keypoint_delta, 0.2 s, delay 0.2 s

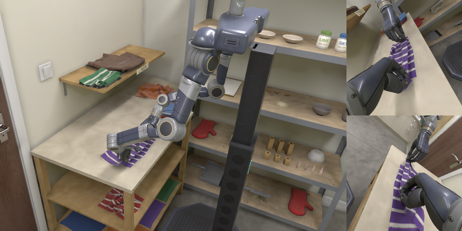R -70 973 1374, -6 100 -1, -61 -5 -79, 0, tips 16 42 122, 21 57 125, 4 58 124, -13 55 122, -27 56 109. L -175 979 1185, -2 100 6, -19 5 -98, 1, tips 15 -41 122, 21 -55 124, 4 -57 124, -12 -53 121, -28 -56 110. Base. Camera 1837, 4 50 86, 100 -7 0

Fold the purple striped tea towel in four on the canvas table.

R486452522487498503492498510t500504499i500496499m500498500r500499500l500499500 L493455518491500510488500502t501495498i500502499m500501500r500500501l500500500 B500500500
